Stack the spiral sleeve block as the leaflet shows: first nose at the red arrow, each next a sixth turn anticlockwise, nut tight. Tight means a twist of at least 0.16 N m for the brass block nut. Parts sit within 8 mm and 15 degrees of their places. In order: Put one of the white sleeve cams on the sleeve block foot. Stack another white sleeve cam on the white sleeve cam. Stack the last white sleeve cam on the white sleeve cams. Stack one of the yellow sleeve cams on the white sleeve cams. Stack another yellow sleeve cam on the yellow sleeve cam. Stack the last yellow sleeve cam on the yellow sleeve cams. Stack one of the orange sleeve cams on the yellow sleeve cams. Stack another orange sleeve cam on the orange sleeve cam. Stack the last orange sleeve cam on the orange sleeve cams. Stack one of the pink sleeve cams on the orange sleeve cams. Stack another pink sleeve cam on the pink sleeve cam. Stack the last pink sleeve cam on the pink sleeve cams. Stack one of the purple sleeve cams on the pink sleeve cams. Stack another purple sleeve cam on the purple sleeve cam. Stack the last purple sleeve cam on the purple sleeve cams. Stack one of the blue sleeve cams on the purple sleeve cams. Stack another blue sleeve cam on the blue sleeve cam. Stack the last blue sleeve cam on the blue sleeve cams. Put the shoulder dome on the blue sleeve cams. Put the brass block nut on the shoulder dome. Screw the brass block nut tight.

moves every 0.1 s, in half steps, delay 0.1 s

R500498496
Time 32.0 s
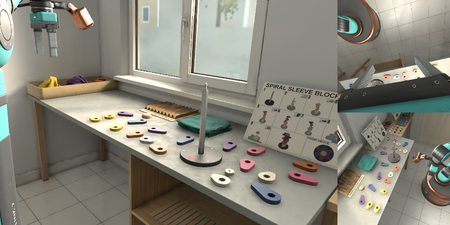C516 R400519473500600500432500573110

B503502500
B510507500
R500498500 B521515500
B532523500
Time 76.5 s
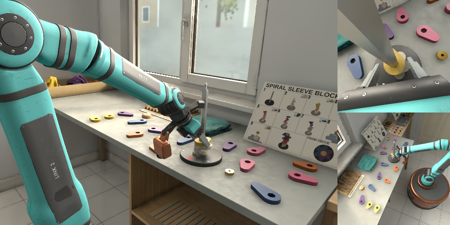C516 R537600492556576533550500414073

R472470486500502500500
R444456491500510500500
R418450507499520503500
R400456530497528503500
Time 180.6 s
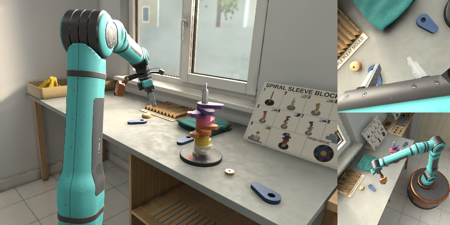C516 R481585573528596507527499404073

R422576632499474509500
R431584613499476507500
R455582578500482504500
R473574544
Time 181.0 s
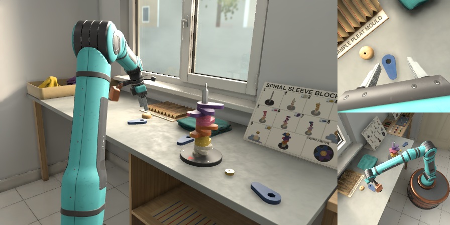C516 R470596591523597508538499408073

R490548517
hold
hold
hold
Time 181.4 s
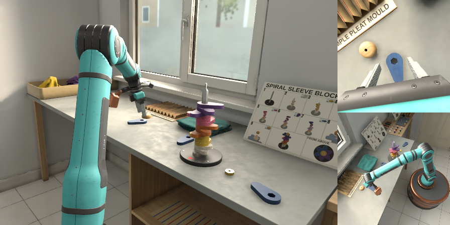C516 R468604595523597509541499409073

R499498498
hold
R499508498
R501526497
R501542497
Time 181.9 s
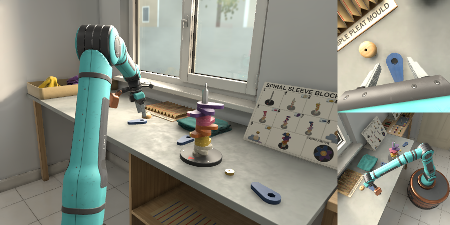C516 R468606595522597510541500409073

R501550497
R499544498
R499532498
R499518498500500500476
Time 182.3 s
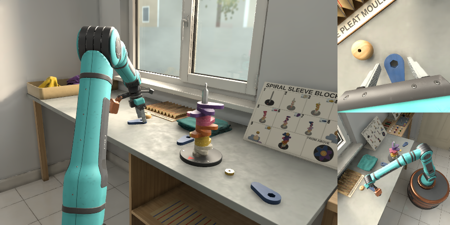C516 R468614595522597509541499409073

hold
hold
hold
R501490497
R501472497
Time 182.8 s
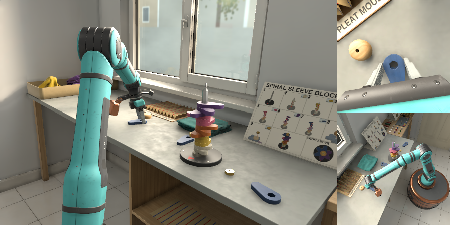C516 R468615595522597509541499409055

R506444489500506500500
R515412474501516502500
R531390450501536502500
R548378425500556500500
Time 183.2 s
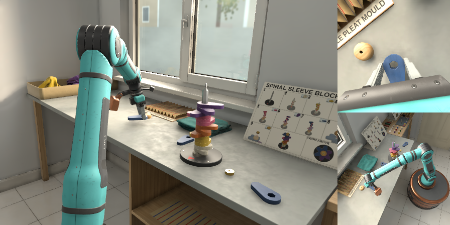C516 R470604592522597508534500406055

R563382403500574500500
R572388389499584498500
R579396379499590498500
R579400375499594498500
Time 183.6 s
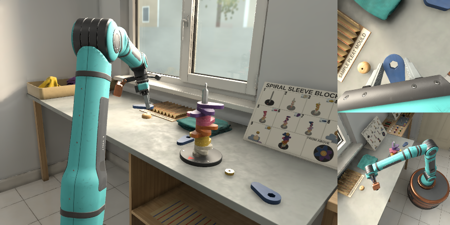C516 R479588578524597499497500400055

R581404374500596500500
R581404374500596500500
R581406374500596500500
R581406374497596499500
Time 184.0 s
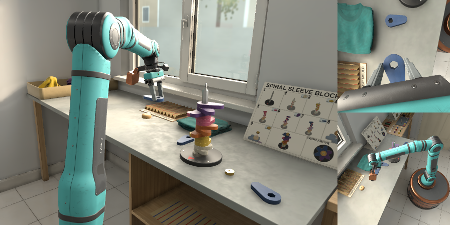C516 R494571556519597486441500419055

R581406374497596499500
R581408374497596499500
R581408374499594498500
R581408374499594498500
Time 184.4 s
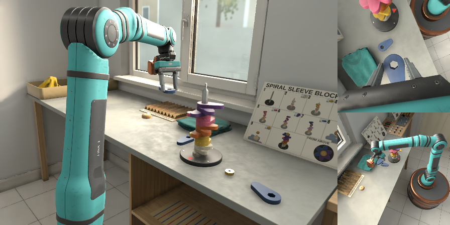C516 R507556536509597478408500461055

R581408374499594498500
R579410375498596501500
R581412374498596501500
R581414374500596500500
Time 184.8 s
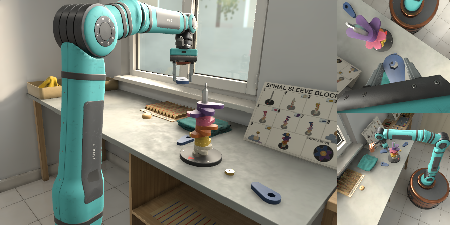C516 R520542516496597476401499514055

R581428376499594498500
R579448381499590498500
R568476399499576498500
R549508427498556501500
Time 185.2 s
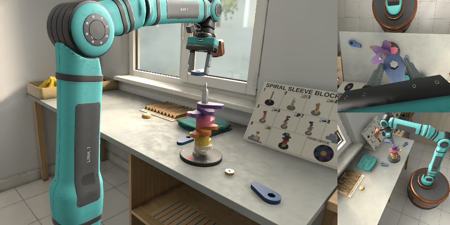C516 R532532497485597481420499560055

R529524455497534499500
R513522479
hold
hold
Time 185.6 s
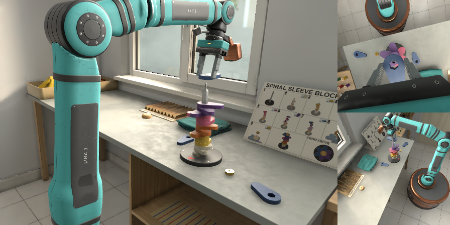C516 R536536492482597483430500572055

hold
hold
R499522498
R499546498
R499560498
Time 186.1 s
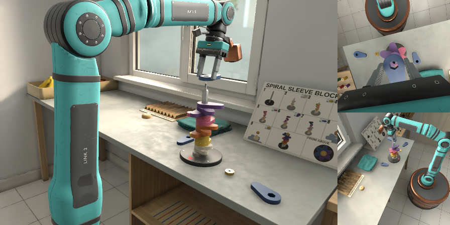C516 R536537491483597483430500572055

R499556498502500499500
R497548499
R497542497
R497550499
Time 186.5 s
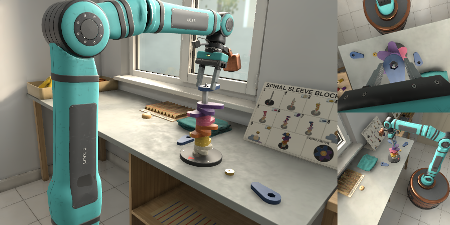C516 R536547491483597483430500572055

R499560498
R497560499
R497548499
R497528499
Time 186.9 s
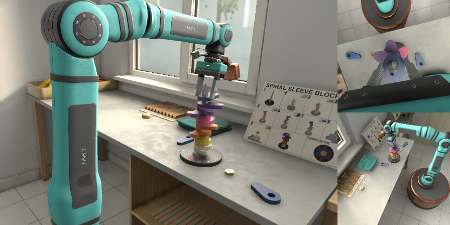C516 R536557491483597483430500572055

hold
hold
hold
R499500498500500500518
hold
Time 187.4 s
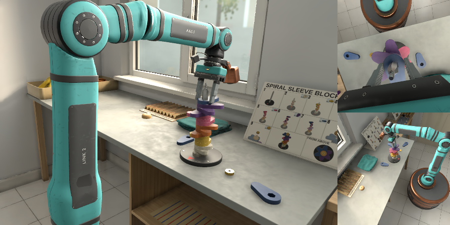C516 R536558491483597483430500572055

hold
hold
R503484503
R513464514
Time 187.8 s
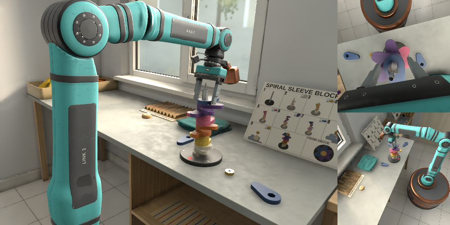C516 R536559491483597483430500572073

R540450522499494503500
R580448529497486503500
R610464503493474505500
R623486456492460506500
